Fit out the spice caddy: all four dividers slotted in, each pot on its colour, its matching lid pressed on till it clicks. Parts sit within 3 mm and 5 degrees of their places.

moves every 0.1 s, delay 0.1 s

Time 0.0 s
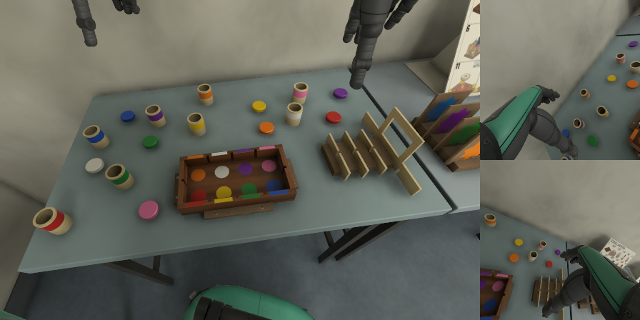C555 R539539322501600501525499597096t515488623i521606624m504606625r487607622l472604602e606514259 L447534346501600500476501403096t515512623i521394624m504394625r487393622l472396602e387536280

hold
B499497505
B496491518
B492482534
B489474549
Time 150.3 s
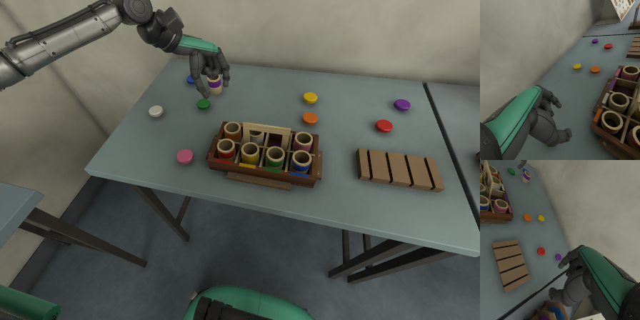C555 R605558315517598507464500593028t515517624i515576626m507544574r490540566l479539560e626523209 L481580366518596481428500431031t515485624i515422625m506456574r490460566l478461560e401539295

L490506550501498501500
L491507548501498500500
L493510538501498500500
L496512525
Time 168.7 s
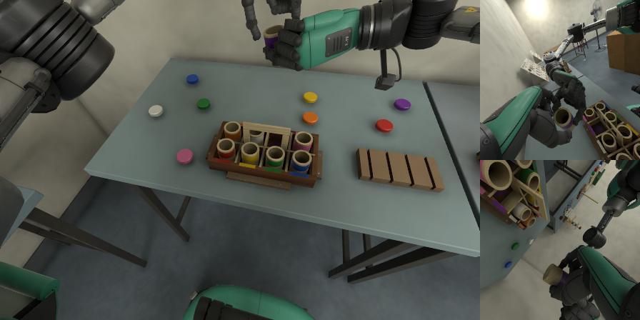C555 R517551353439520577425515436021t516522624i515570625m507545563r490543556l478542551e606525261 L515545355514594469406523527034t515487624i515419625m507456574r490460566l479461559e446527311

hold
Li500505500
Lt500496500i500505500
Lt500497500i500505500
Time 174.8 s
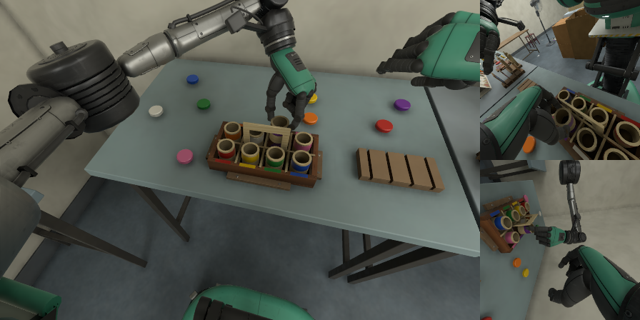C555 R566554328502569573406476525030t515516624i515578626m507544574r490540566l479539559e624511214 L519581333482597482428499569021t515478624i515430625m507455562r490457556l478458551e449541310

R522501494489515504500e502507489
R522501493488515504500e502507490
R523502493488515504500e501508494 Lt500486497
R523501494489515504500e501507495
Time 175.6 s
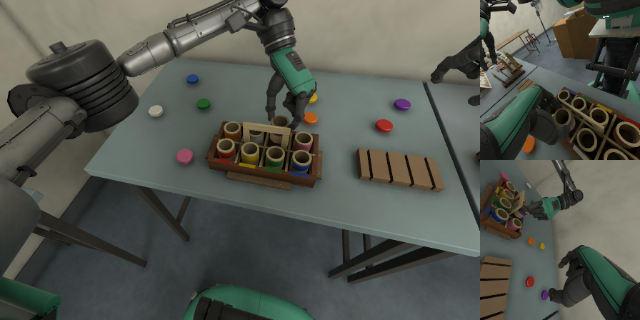C555 R587556321517589541431481570030t515516624i515578626m507544574r490540566l479539559e626518207 L519581333482597482428500569021t514478624i515429625m507455562r490457556l478458551e448541310

R523502494489514504500e500501502
R523502494489514503500e500499503
R522502494489514503500e501502503
R519502495491512503500
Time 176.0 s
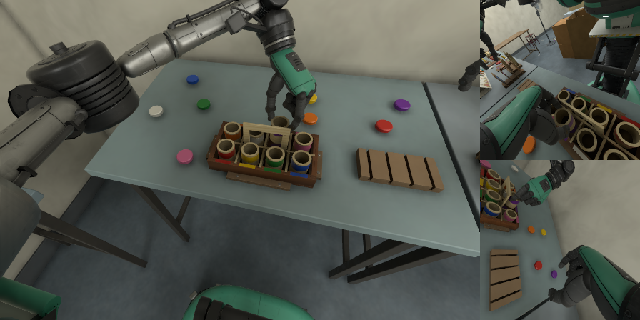C555 R597557317518596522449490585030t515516624i515578626m507544574r490540566l479539559e626519207 L519581333482597482428500569021t514478624i515429625m507455562r490457556l478458551e448541310

R515502496493510503500
R508501498494506502500e498488503
R507500498496504501500e496478501
R506498498e496481499
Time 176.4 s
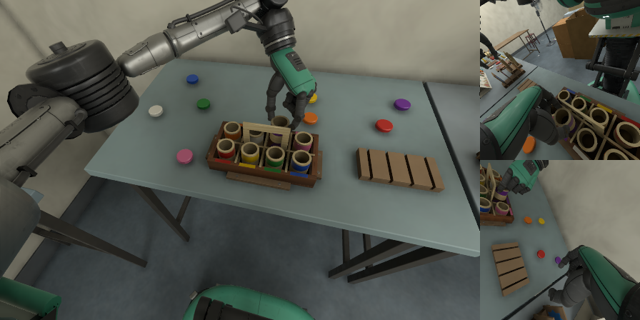C555 R604558315516598508462499592030t515516624i515578626m507544574r490540566l479539559e626518208 L519581333482597482428499569021t514478624i515429625m507455562r490457556l478458551e448541310

hold
R501500500
hold
L500500500
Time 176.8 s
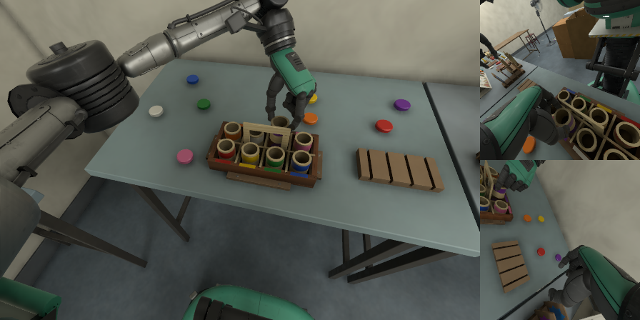C555 R606558315516598506464500593030t515516624i515578626m507544574r490540566l479539559e625513208 L519581333482597482428500569021t514478624i515429625m507455562r490457556l478458551e448541310

L500504500
L500509499
L500514499
L500515500
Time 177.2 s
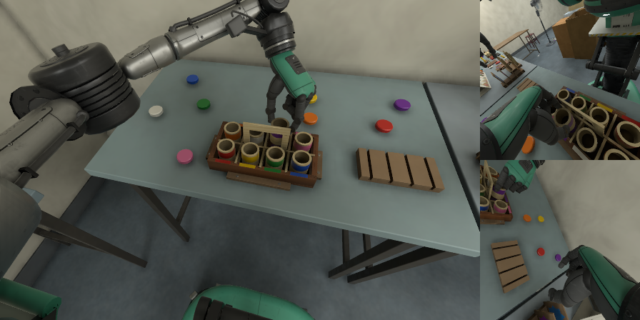C555 R606558315516598507464500593030t515516624i515578626m507544574r490540566l479539559e625513208 L519583333482597481428500569021t514478624i515429625m507455562r490457556l478458551e449542310

L500515500
L500513500
L500508500
L500504499
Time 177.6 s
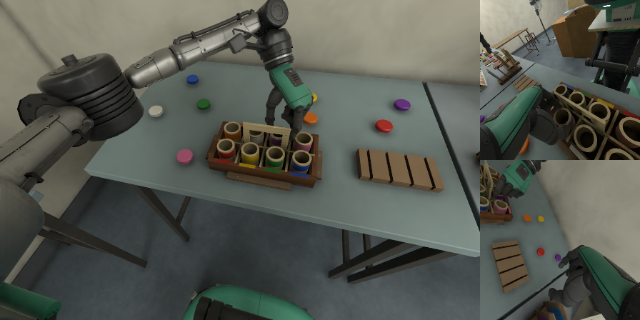C555 R606558315516598507464500593030t515516624i515578626m507544574r490540566l479539559e625513208 L519590333482597481428500569021t514478624i515429625m507455562r490457556l478458551e449545309

L500502499
hold
Lt502486497
hold
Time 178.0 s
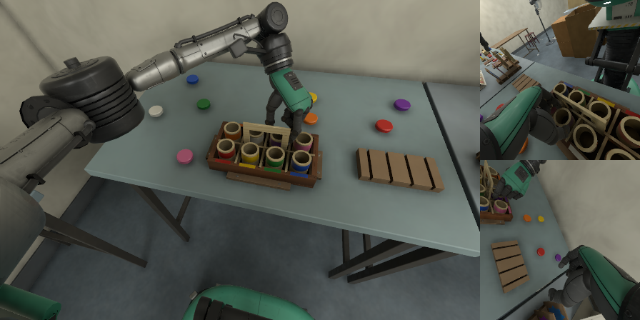C555 R606558315516598507464500593030t515516624i515578626m507544574r490540566l479539559e625513208 L520591332482597482428500569021t514478624i515429625m507455562r490457556l478458551e449545309

Lt501490498i501511498
Lt500496499i500504499
Lt499500500i500499500
Lt499501500i500499500
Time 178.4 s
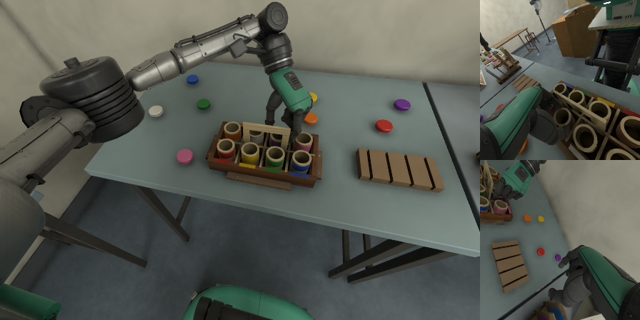C555 R606558315516598507464500593030t515516624i515578626m507544574r490540566l479539559e625513208 L520591332482597482428500569021t515478624i515429625m507455562r490457556l478458551e449545309

Lt500502500i501498500
Lt500502500i500498500
Lt500505500i500495500m500500502r500501501l500501501
Lm500501506r500501502
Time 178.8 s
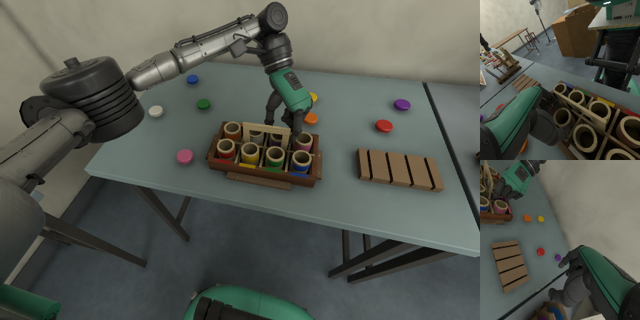C555 R606558315516598507464500593030t515516624i515578626m507544574r490540566l479539559e625513208 L520591332482597482428500569025t514480624i515427625m507455562r490457556l478458551e449545309

Lt501503500m500501509r500502506l500501504
Lm500501507r500501504
L500498500m500500505r500501507l501501506
L500490500m500500503r500501505
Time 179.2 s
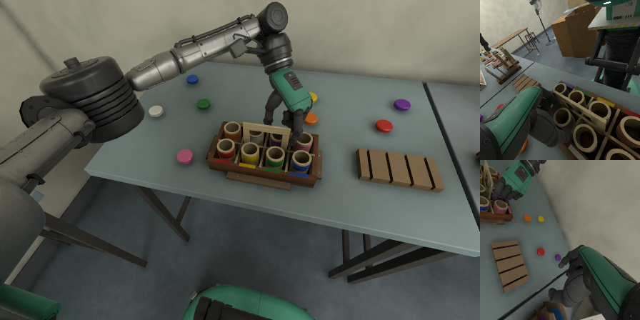C555 R606558315516598507464500593030t515516624i515578626m507544574r490540566l479539559e625513208 L520591332482597482428500569030t515484624i515422625m507456571r490459560l478460554e449545309

L500479500r500501504l501501504
L499467500
L499458501500499500500m500500501r500500501e497480503
L495451502501495500500e489477503
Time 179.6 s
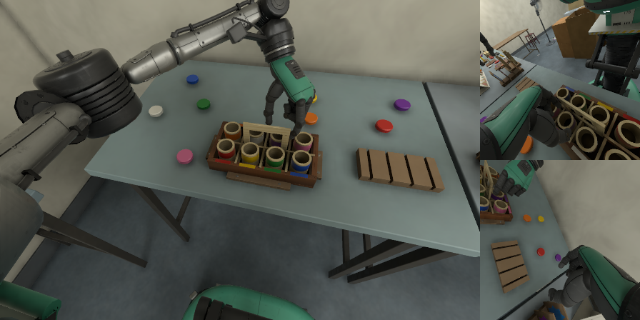C555 R606558315516598507464500593030t515516624i515578626m507544574r490540566l479539559e625513207 L519583333482597482428499569030t515484624i515422625m507457573r490460565l479461559e449542310

L488449504503490499500e479480502
L475456510503488499500e470484499
L463467515503488499500e465487497
L454483519503488498500e459495494
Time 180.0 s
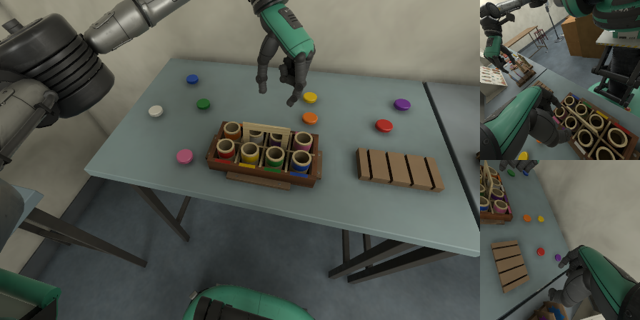C555 R606558315516598507464500593030t515516624i515578626m507544574r490540566l479539559e625513208 L514562335485597483420498560030t515484624i515422625m507457574r490460566l479461559e440533311

L450495521503488499500e459500491
L450505522503489499500e462504489
L451511521504489499500e463504487
R500500499 L451517520503488499500e465506485
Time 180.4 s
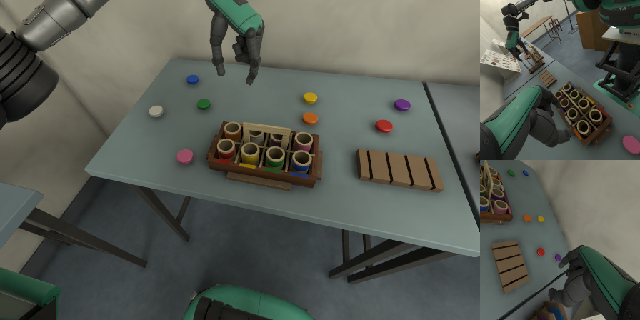C555 R606558315516598507464500593030t515516624i515578626m507544574r490540566l479539559e625513208 L493559344490599486410497544030t515484624i515422625m507457574r490460566l479461559e423533307

L452519520503488499500e468506484
L453521520504488499500
L454523519504489499500
L454524519504489499500
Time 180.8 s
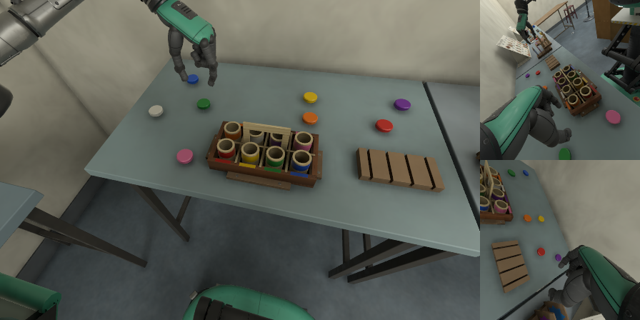C555 R606558315516598507464500593030t515516624i515578626m507544574r490540566l479539559e625514207 L472567353494599490404497527030t515484624i515422625m507457574r490460566l479461559e409535300

L455526519504488499500
L456528518504488499500
L457529517503488499500e486504488
L458530517503488499500e489503489
